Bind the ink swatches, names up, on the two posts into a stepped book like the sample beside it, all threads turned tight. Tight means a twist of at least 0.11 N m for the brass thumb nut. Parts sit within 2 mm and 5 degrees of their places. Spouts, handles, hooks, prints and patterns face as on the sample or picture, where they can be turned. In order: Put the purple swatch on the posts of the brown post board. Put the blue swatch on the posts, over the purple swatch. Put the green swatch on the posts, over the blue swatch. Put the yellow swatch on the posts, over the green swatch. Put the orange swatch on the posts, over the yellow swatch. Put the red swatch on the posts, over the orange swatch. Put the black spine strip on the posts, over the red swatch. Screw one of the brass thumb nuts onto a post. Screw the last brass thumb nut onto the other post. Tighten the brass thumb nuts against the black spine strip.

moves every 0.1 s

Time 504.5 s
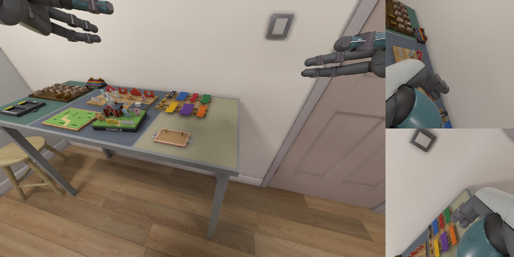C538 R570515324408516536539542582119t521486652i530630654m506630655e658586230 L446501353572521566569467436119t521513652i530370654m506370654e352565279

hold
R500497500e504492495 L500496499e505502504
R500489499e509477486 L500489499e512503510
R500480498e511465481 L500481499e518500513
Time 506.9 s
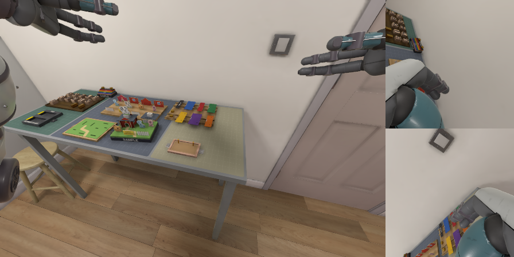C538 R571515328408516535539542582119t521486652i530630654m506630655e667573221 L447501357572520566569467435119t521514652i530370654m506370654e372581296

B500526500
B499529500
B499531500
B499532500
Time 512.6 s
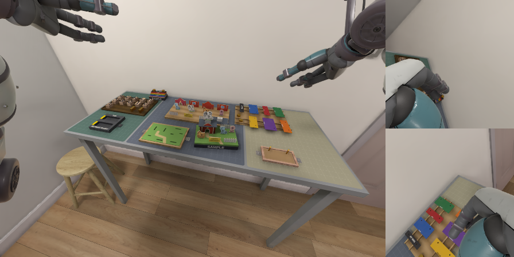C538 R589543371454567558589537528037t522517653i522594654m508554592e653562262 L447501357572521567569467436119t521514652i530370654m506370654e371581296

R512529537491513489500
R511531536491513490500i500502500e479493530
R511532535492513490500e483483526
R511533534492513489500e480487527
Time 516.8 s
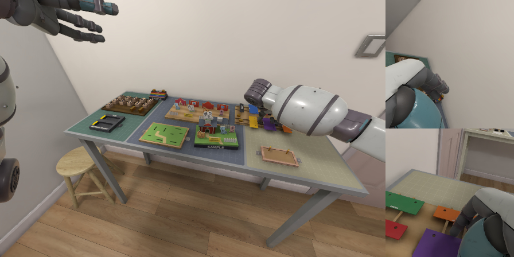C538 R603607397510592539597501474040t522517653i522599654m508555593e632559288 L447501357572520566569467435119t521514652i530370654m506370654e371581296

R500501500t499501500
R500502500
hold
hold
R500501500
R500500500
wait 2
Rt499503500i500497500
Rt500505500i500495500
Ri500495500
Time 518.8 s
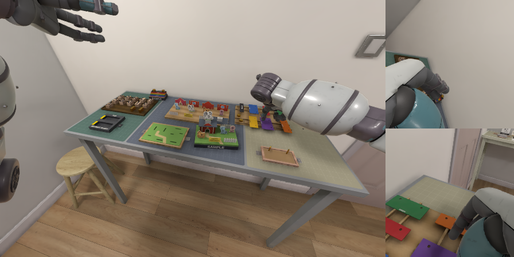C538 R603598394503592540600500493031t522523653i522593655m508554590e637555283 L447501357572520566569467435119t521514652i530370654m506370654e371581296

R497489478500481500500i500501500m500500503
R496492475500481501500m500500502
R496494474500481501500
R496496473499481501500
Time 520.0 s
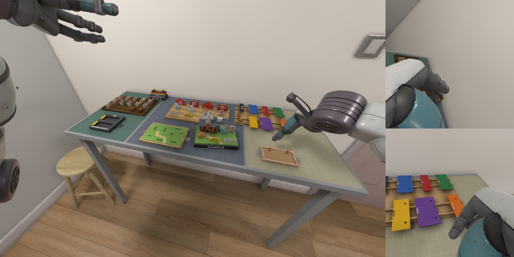C538 R595595359472592528571500571031t521522653i522594655m508554593e666549239 L447501357572520566569467435119t521514652i530370654m506370654e371581295

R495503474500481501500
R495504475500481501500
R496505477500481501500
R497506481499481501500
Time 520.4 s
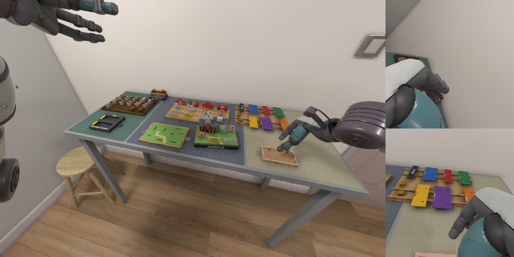C538 R592597348466592519548500588031t521522653i522594655m508554593e670547224 L447501357572520566569467435119t521514652i530370654m506370654e371581296

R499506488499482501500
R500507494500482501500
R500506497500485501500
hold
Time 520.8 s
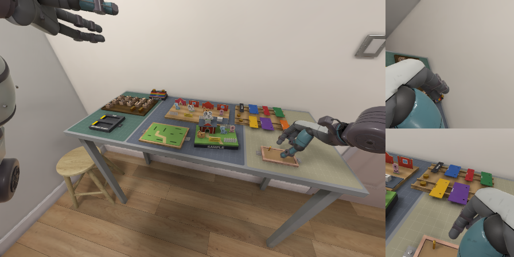C538 R592599345462592510526500597031t521522653i522594655m508554593e671547218 L447501357572520566569467435119t521514652i530370654m506370654e371581296

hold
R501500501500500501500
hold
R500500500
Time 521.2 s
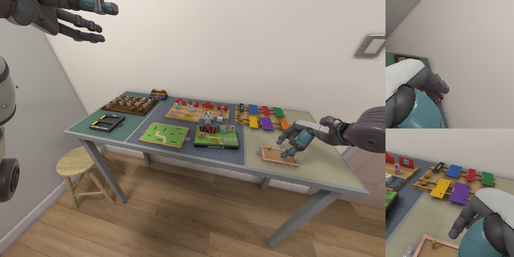C538 R592599345461592510526501597031t521522653i522594655m508554593e671547218 L447501357572520566569467435119t521514652i530370654m506370654e371581296

R500498502500504500500t500496500i499504500
R501495506500512500500t500494500i499506500
R502494512500517500500i500505500e496499517
R503494518500519499500
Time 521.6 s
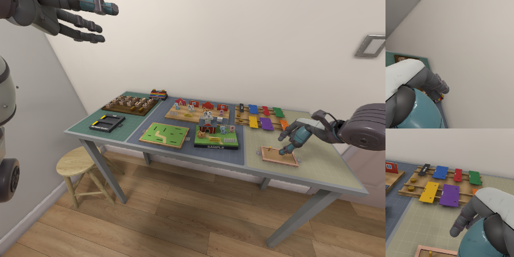C538 R593597349463591517543501590039t521517653i521599655m508554593e671547221 L447501357572520566569467435119t521514652i530370654m506370654e371581296

R503495523500519499500
R504497525500519499500
R504497526500519499500
R504498526500519499500
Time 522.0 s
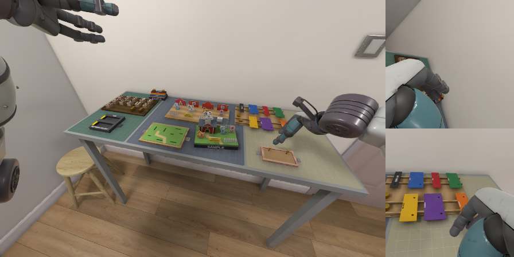C538 R595596360469592526566501575040t521517653i522599655m508554593e667549234 L447501357572521566569467436119t521514652i530370654m506370654e371581296

R504499526500519499500e487504536
R503499526500519499500e485502538
R503500527500519499500e483502539
R504501527500519499500
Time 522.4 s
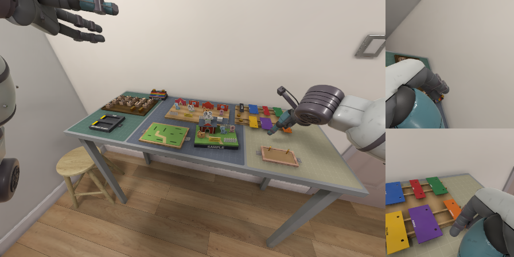C538 R597595371478592533585501553040t521517653i522599655m508554593e662550249 L447501357572521567569467436119t521514652i530370654m506370654e371581296

R504500527500520499500
R503501526500520499500
R503502527500519499500
R503503527500519498500e476502536
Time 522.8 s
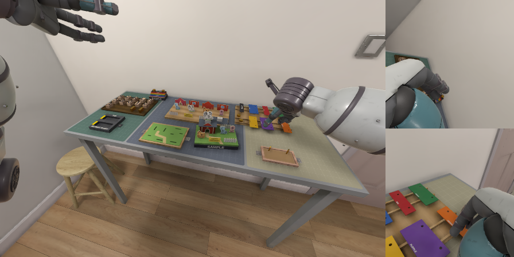C538 R599596383488592538596501527040t521517653i522599655m508554593e653553264 L447501357572521567569467436119t521514652i530370654m506370654e371581296

R503503527500519498500e474500536
R503504526500519499500e473503534
R502506523500519499500e472505532
R501507519500519499500e472504530
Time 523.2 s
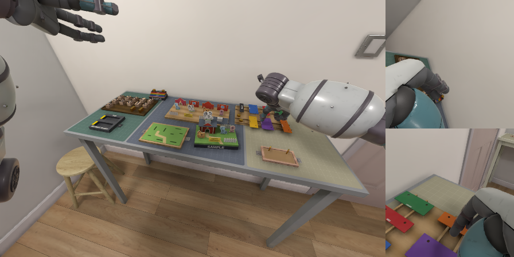C538 R601598394500592539600501499040t521517653i522599655m508554593e642554279 L447501357572521567569467436119t521514652i530370654m506370654e371581296

R501507514500519499500
R500507509500519499500
R499506504500514499500
R499503501500507499500
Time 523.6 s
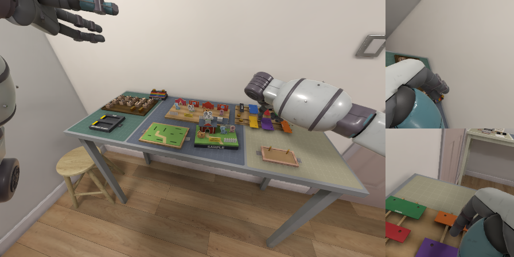C538 R602601397510592538597500475040t521517653i522599655m508554593e632556288 L447501357572521566569467436119t521514652i530370654m506370654e371581295

hold
hold
hold
R501506500
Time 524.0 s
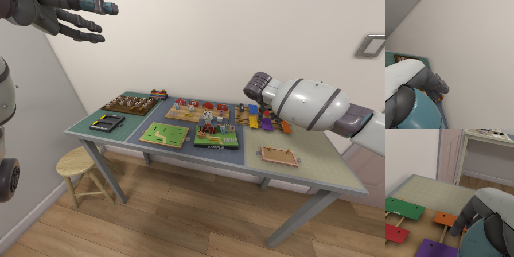C538 R602601397510592538597500475040t521517653i522599655m508554593e631556289 L447501357572520566569467435119t521514652i530370654m506370654e371581296

R501512500
R501512500
R502508500
R504505499
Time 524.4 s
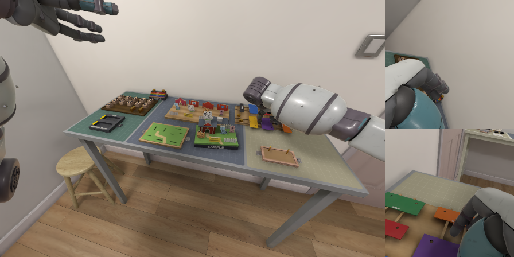C538 R602605397510592538597500475040t521517653i522599655m508554593e631559288 L447501357572520566569467435119t521514652i530370654m506370654e371581296

R506504499
R503503499
R500503500
hold
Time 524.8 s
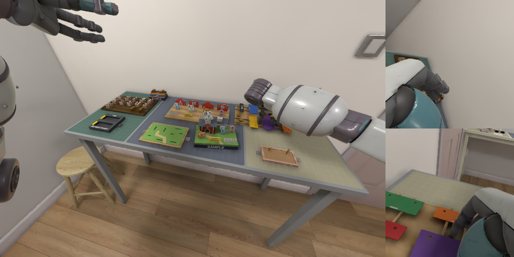C538 R603606397510592538597500475040t521517653i522599655m508554593e632559287 L447501357572520566569467435119t521514652i530370654m506370654e371581296

R499501500
hold
hold
hold
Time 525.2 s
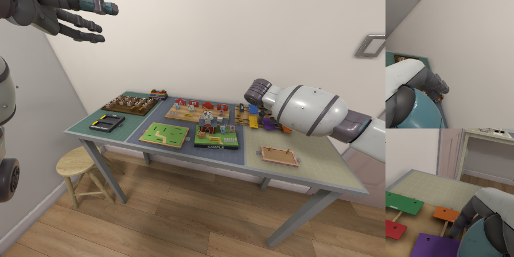C538 R603606397510592538597500475040t522517653i522599655m508554593e632560287 L447501357572520566569467435119t521514652i530370654m506370654e371581296

Rt500505500i500497500
Rt500506500i500495500
Ri500495500
Rt499502500i500499500
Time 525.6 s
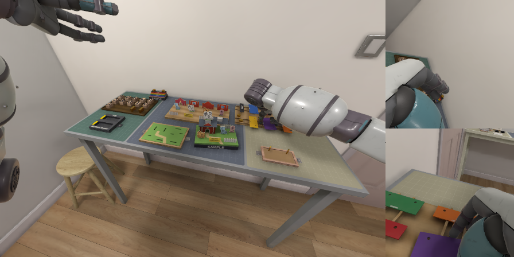C538 R603606397510592538597500475034t522520653i522595655m508554593e632560287 L447501357572520566569467435119t521514652i530370654m506370654e371581296

Rt499503500i500498500m500500497
Rm500500496
hold
Rt499504500i500497500m500500497
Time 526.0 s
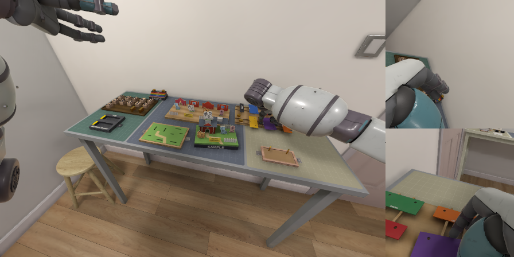C538 R603606397510592538597500475034t522521654i521595655m508554589e632560287 L447501357572520566569467435119t521514652i530370654m506370654e371581296

hold
Rm500500498
Rt500505499
R501500500i501497499e501496500
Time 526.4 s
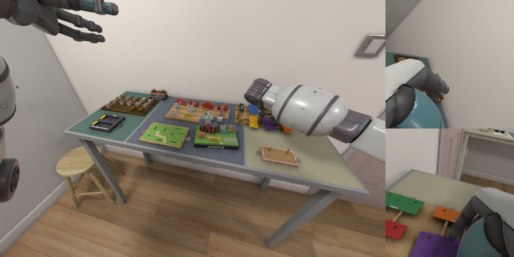C538 R603606397510592538597500475033t522521654i521595655m509554587e632560287 L447501357572520566569467435119t521514652i530370654m506370654e371581296

R501497500
R500492501501500500500
R499488500
R500489500
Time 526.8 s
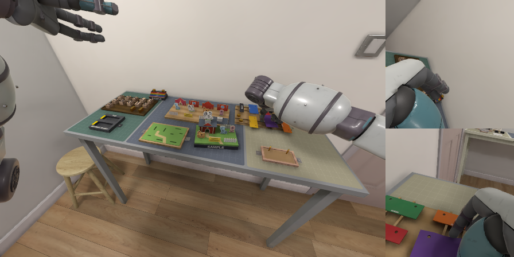C538 R603603397510592539597500475032t522522653i522595654m509554587e632558287 L447501357572520566569467435119t521514652i530370654m506370654e371581296

hold
hold
hold
hold
R500496499500492500500
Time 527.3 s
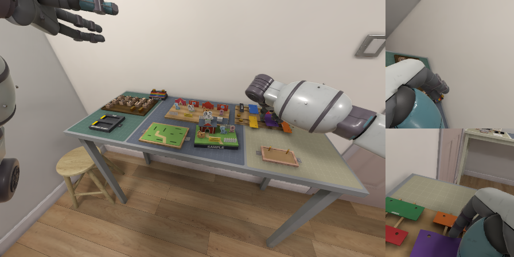C538 R603602397510592539597500475032t522523653i522595654m509554587e632557287 L447501357572520566569467435119t521514652i530370654m506370654e371581296

R500491497500484500500
R501488492500481500500e524490478
R500489487500481500500e525488476
R499490481500481501500
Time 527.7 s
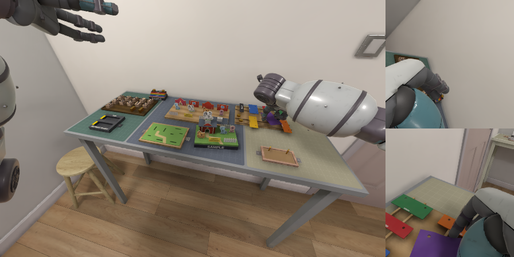C538 R603598394500592540600499500031t522523653i522595654m509554587e641554279 L447501357572520566569467435119t521514652i530370654m506370654e371581296

R497491475500481501500
R496492470500481501500t500503500i500497500
R496494467499481500500
R496496466499481500500e526493461
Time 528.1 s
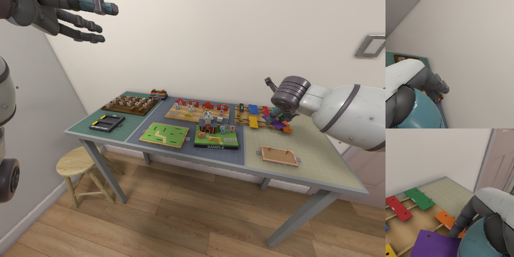C538 R600594381489592538596499529032t522523653i522595654m509554587e653552264 L447501357572520566569467435119t521514652i530370654m506370654e371581296

R495498466500481501500
R495499466500481501500
R496501466499481501500
R495502466499481501500
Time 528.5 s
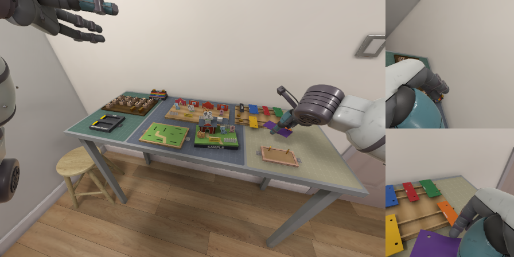C538 R598594366479592533584499555031t522523653i522594654m509554587e663550247 L447501357572520566569467435119t521514652i530370654m506370654e371581296

R495503466499481501500e518493456
R495504466500481501500e516492455
R495505468500481502500
R496506473499481501500
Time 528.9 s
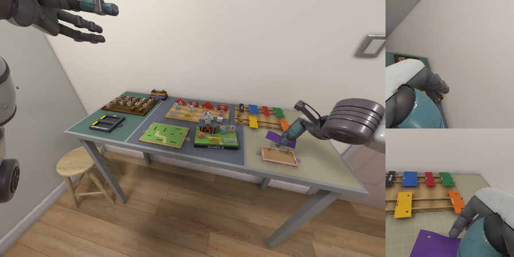C538 R595596351471592526565499576031t522523653i522594654m509554587e669548229 L447501357572520566569467435119t521514652i530370654m506370654e371581295

R498507479499481501500
R499507487500481501500
R500507492500482501500
R501505497499489501500
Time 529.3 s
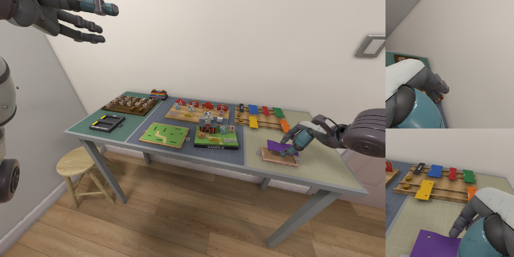C538 R593599344465592517541499591031t522523653i522594654m509554587e671547218 L447501357572520566569467435119t521514652i530370654m506370654e371581295

R501502500
hold
hold
R500502500498499499500
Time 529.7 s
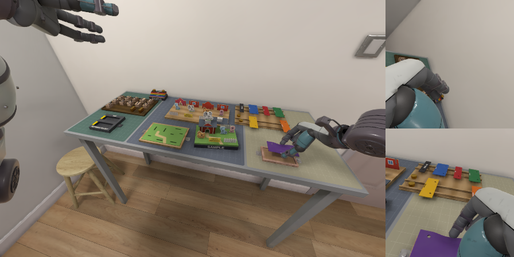C538 R594599344464592515538500593031t522523653i522594654m509554587e671547217 L447501357572520566569467435119t521514652i530370654m506370654e371581295

R501504500496498498500
R500505501496499499500
R500504501
R500504500
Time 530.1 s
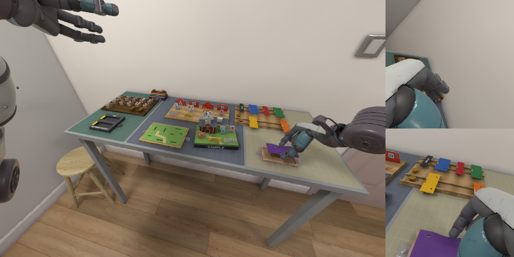C538 R594601344465593510537504593031t522523653i522594654m509554587e671547219 L447501357572521566569467435119t521514652i530370654m506370654e371581295

R500504499
R500505499
R500505500
R500505500
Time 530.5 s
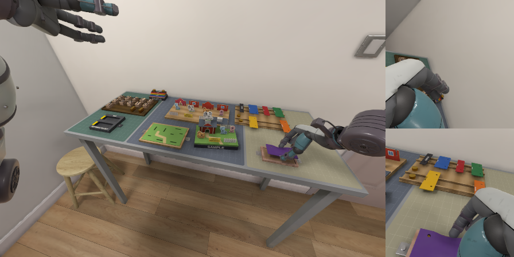C538 R594603344465593510537504593031t522523653i522594654m509554587e671548219 L447501357572520566569467435119t521514652i530370654m506370654e371581296

R500505500
R500505500
R500505500
hold
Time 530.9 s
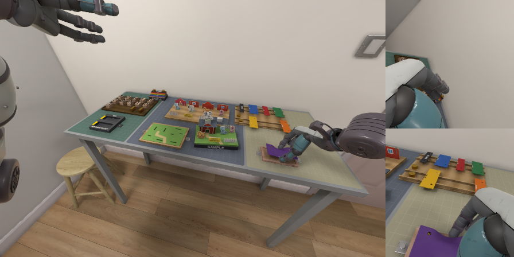C538 R594605344465593510537504593030t522523653i522594654m509554587e671548219 L447501357572520566569467435119t521514652i530370654m506370654e371581296

hold
R500501500
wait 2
Rt500501500i500499500
Rt500499500i500501500
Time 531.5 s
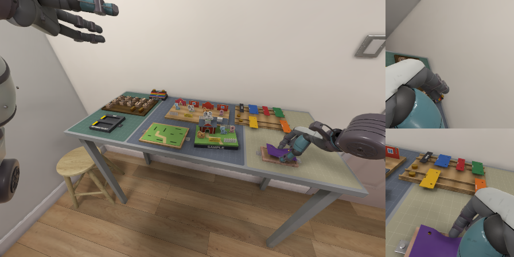C538 R594605344465593510537503593030t522523653i522593654m509554587e671548219 L447501357572520566569467435119t521514652i530370654m506370654e371581296

R500501500500500500500
Rt500499500i500502500
Rt500499500
Rt500496500i500504500
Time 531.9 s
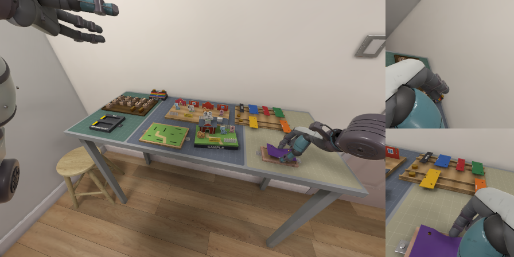C538 R594605344465593510537503593033t522522653i522595654m509554587e671548219 L447501357572520566569467435119t521514652i530370654m506370654e371581296

Rt500495500i500505500
Ri500505500
Rt500499500i499505500
hold
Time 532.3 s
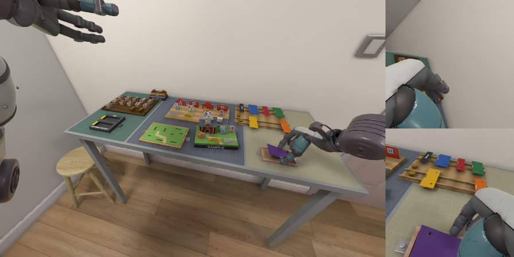C538 R594605344465593510537503593040t522517653i522600654m509554587e671548219 L447501357572520566569467435119t521514652i530370654m506370654e371581296

Rt500499500i500499500m500500503
Rm500500504
Rm500500505
hold
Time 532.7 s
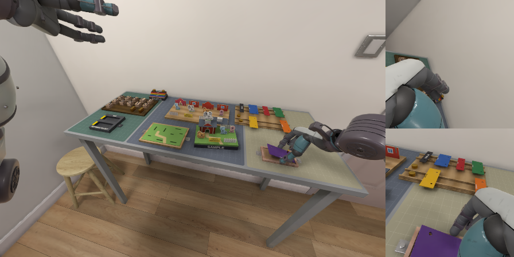C538 R594605344465593510537503593040t522517653i522600654m508554591e671548219 L447501357572520566569467435119t521514652i530370654m506370654e371581296

hold
R498498501502492500500
R497497501503486499500
R499498501503490499500
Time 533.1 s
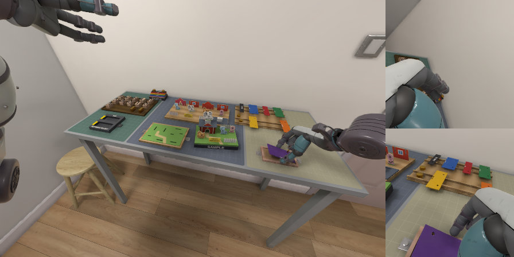C538 R593605344465593509527501596040t522517653i522600654m508554592e671548218 L447501357572520566569467435119t521514652i530370654m506370654e371581295

hold
hold
hold
Rt500503500i500497501
Rt500505500i500495501
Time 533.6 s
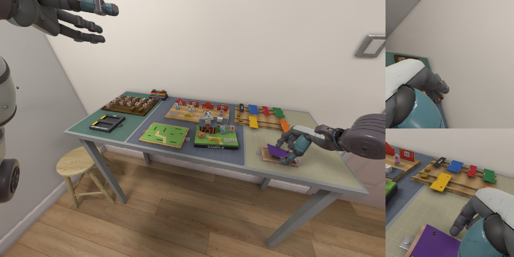C538 R593605344465593509524499597039t522517653i522599654m508554592e671548218 L447501357572520566569467435119t521514652i530370654m506370654e371581295

Ri500495500
Rt499500500i500499500
Rt500503499i500497499m500500498
Rm500500497
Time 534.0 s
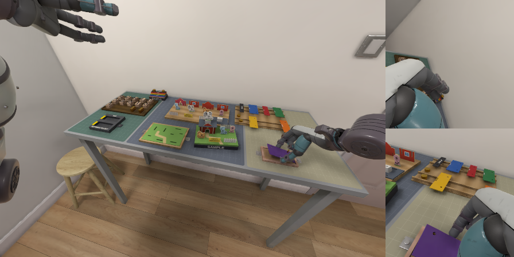C538 R593605344465593509524499597034t521520653i522595655m509554592e671548218 L447501357572520566569467435119t521514652i530370654m506370654e371581295

Rt500503500m500500496
Rm500500497
Rm500500498
Ri500497500
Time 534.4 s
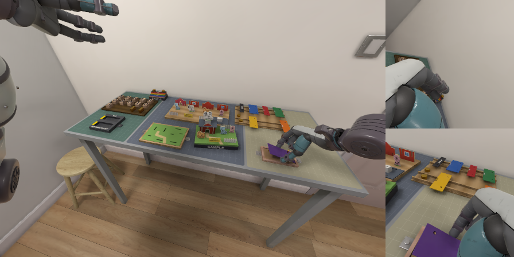C538 R593605344465593509524499597033t521521653i522594654m509554588e671548218 L447501357572520566569467435119t521514652i530370654m506370654e371581295

Rm500500499
R499498500499500497500e499496506
R497496500497500491500
R496495501496500487500
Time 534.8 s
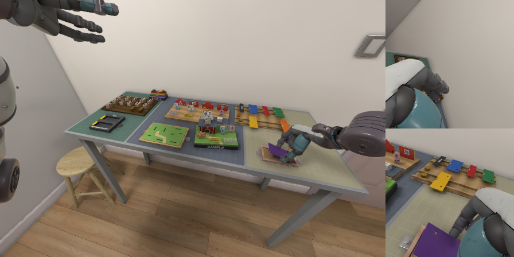C538 R593604344470595507524500597033t521521653i521594654m509554587e671547221 L447501357572520566569467435119t521514652i530370654m506370654e370581296

R496496502496500485500
R497497501497500488500
R498498500
hold
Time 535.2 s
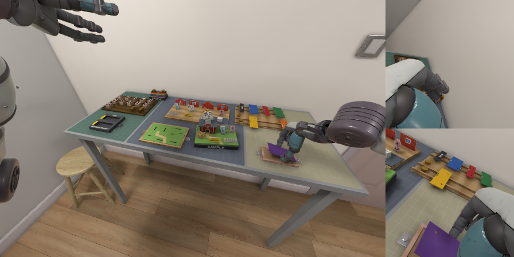C538 R592602344486599503524500597033t521521653i521594654m509554587e669547228 L447501357572520566569467436119t521513652i530370654m506370654e371581295

hold
hold
R500498501
R500495501499500499500
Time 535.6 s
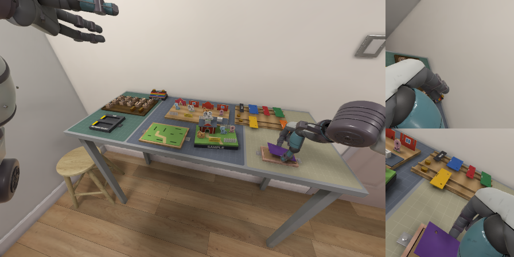C538 R592602344486599503524500597033t521521653i521594654m509554587e669547228 L447501357572520566569467435119t521514652i530370654m506370654e371581296

R499496501499500498500
R498499502499500496500
R498502502498500492500
R498503501498500490500
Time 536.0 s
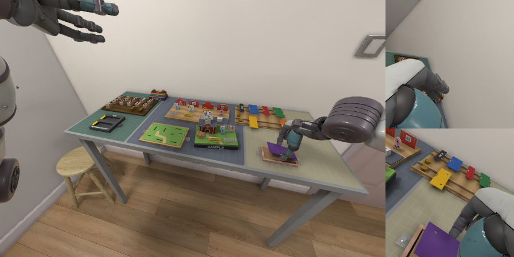C538 R592601345492600501524501597033t521521653i521594654m509554587e668547232 L447501357572520566569467435119t521514652i530370654m506370654e371581296

R497502501
R499501500499500498500
hold
hold
